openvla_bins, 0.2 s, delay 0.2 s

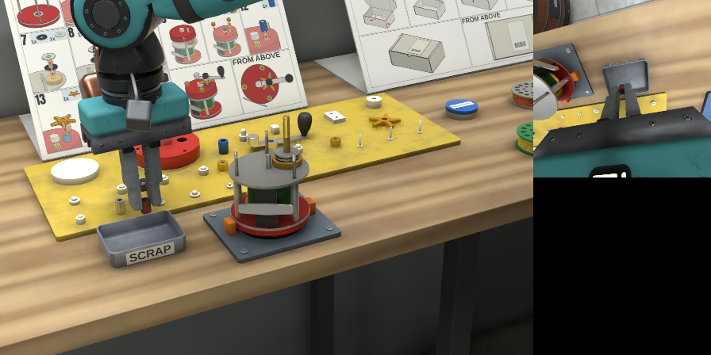R -139 20 961, 4 89 46, -90 23 -38, 11. Base. Camera 515, -3 -89 -45

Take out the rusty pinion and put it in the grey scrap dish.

128 128 128 128 128 128 20 128 128 128
